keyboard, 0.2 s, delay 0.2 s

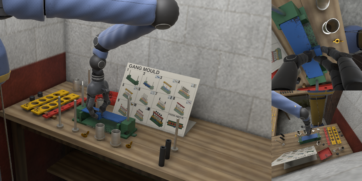R -141 767 1517, 2 100 2, -80 3 -60, 0, tips 0 -13 175, 15 20 177, -15 0 174. Base. Camera 860, 2 39 92, 100 -6 0

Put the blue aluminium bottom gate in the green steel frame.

> z3 thumb 0 -9 3 index 0 10 3 middle 0 3 1
